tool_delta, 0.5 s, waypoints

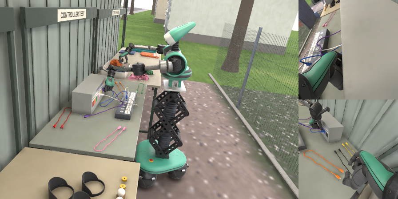R -197 610 2493, 14 96 -25, -87 0 -49, 12, tips 17 28 106, 18 66 108, 6 44 74, -10 40 66, -21 39 60. L -301 762 2016, -27 96 9, -22 -16 96, 1, tips 16 -36 104, 19 -59 108, 6 -45 62, -10 -43 56, -22 -42 51. Base. Camera 1646, 5 36 93, 99 -13 0

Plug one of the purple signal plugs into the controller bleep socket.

R498502501500500500501t499500500i500500500m500500500r500500500l500500499 L511505503500501500499t505477486i505525482m500500500r500500499l500500500 B500500500
